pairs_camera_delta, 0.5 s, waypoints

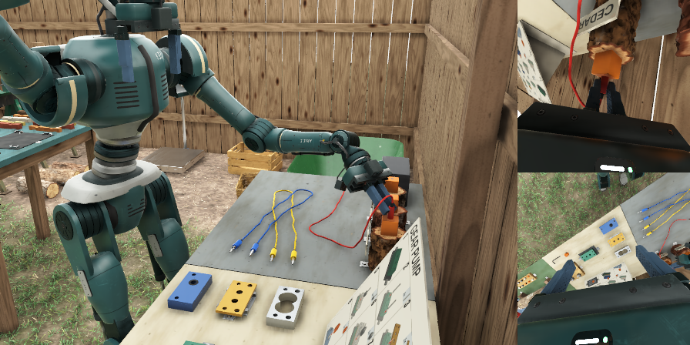R -200 -191 884, 1 94 35, 56 -29 78, 110. L 307 84 1114, 40 78 -48, 88 -18 45, 13. Base. Camera 626, -1 -94 -35

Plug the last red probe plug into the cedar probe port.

R: position x=+0 y=+0 z=+0 | L: position x=+0 y=+1 z=+1 rotation rx=+0.5 ry=+0.0 rz=+0.1 grip=+34 | base forward=+0 left=+0 turn_left=+0.0
